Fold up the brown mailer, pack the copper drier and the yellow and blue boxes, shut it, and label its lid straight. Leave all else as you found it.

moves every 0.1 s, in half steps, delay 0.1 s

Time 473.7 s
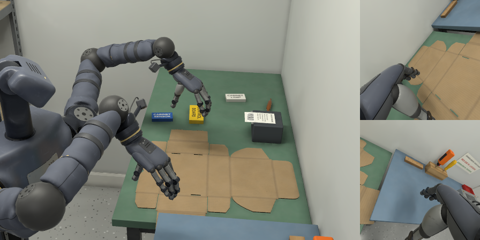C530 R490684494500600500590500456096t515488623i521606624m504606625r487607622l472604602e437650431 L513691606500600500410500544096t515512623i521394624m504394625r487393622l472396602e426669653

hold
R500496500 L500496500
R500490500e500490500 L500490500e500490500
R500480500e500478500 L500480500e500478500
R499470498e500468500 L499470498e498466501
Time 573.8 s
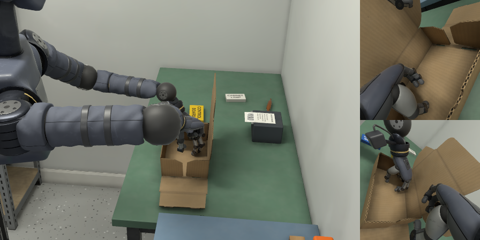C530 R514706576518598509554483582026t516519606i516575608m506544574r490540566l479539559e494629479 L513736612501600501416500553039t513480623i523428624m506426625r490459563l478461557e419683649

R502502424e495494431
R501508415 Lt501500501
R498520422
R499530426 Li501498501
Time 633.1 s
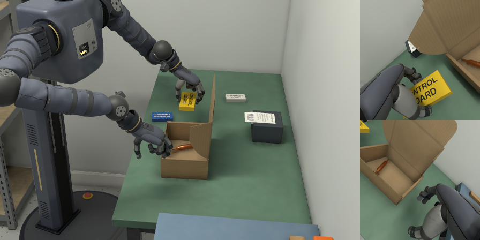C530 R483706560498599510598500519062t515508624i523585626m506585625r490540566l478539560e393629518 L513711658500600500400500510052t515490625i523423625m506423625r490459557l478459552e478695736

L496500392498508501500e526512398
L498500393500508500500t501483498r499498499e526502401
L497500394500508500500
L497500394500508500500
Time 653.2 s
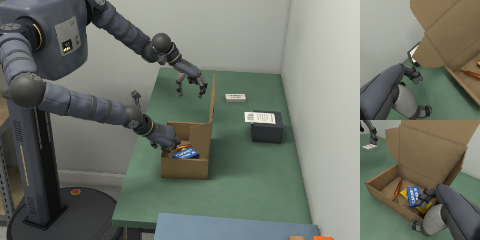C530 R491716586495591542599500511033t515523624i523571625m506571625r490540566l479539560e404638532 L517701654505600499401505514058t515490624i524417626m506417626r490460566l479461559e475689729

R503548501t500505500i500496500m500495500 L577502497500508500500t500496500i500504500
R500530500t500504500i500496500m500495500 L548498497499506498500t500496499m500503499
R497512499t500504500i500496500m500495500 Lt500488498i499506499m500506498r500499498l500500498
R496512501t500504500i500496500m500495500 Lt500498500i500502500m500501500r500499500l500501500
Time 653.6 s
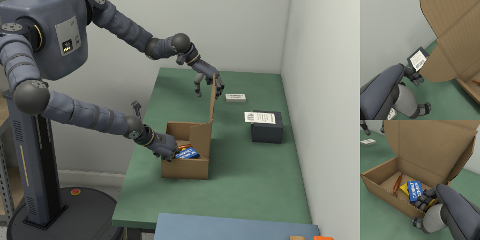C530 R492724586496591542599499511020t515530624i523566625m506564626r490540566l479539559e406643533 L532701654505600499402505519047t516484624i524423626m506423626r490460566l479461560e478686728

Rt500504500i500496500m500495500 Lt499502501i500499500m500499501r500500501
R496514501t500504500i500496500m500495500 L502502499m500497501l500500501
Rt500505500i500496500m500494500
R496514501t499505500i500496500m500494500
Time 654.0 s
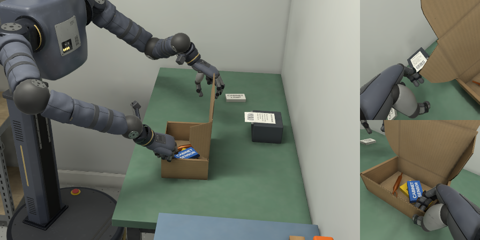C530 R492724586497591541599499511010t516534625i523561625m506558626r490540566l479539559e406643533 L532701654505600498402506520044t515483625i524424625m506424626r490460566l479462559e478686728

R496516501t499505500i500495500m500494500
R496524501t499500500i500495500
R496534501i500495500
R494544502t500500499i500495500m500499499e503524505
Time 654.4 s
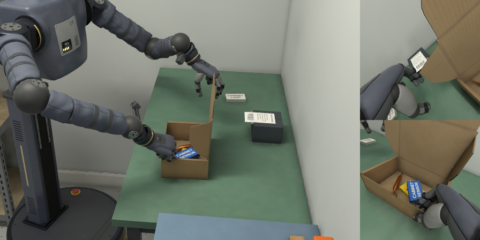C530 R492724586497592540599498511002t515537625i524555625m506552626r490540565l479539559e406643533 L532701654505600498402506520045t515483625i524423625m506423625r490460566l478461559e478686729

R494550502t501516495i499495498m499493497r500501500l501500500e504528507
R491550501t503530488i497490495m499488493r500501498l501501498
Rt504540480i496486492m498484490r500500497l501501498
Rt504539480r501501497l501501498
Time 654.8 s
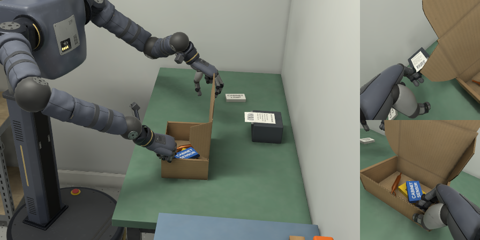C530 R492725586500592538599496511000t516537625i523551625m506548624r489540563l478539558e408643534 L531700655506600498402506520045t515483625i524423625m506423625r490460566l478461559e478686729

R489546502r501501497l501501498
Rr500501498l501501498
Rr500501497l501501498
Rl501501498 L508504494
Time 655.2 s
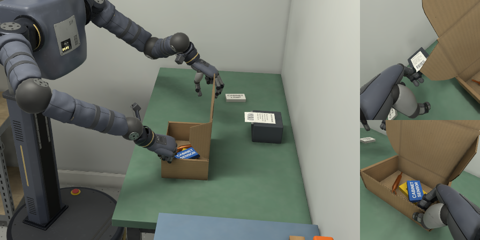C530 R493726586498592539599497512000t517538625i520551624m507548624r489542559l477540555e408644534 L532701654506600498402506520045t515483625i524423625m506423625r490460566l478461559e478686729

L512506492
Rr501501498l501501498 L512506492
hold
L506504494
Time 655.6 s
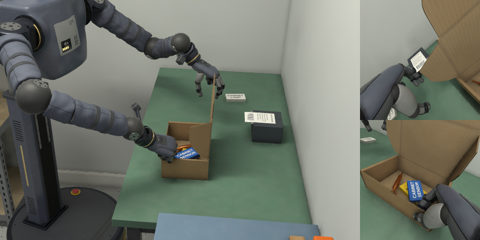C530 R493726586498592539599497513000t517538625i520550624m506548624r489543558l477541553e408644534 L532701654506600498402506520045t515483625i524423625m506423625r490460566l478461559e478686728

hold
hold
L506506491502512503500
L508508487503524505500
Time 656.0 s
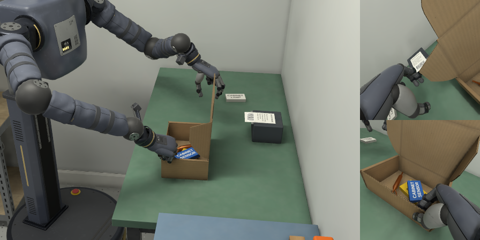C530 R493726586498592539599497513000t517538625i520550624m506548624r489544557l476541553e408644534 L532701654506600498402506520045t515483625i524423625m506423625r490460566l478461559e478686728

L509508484503528505500
L509508484501530504500
L507508486501530504500
L507508486503528505500
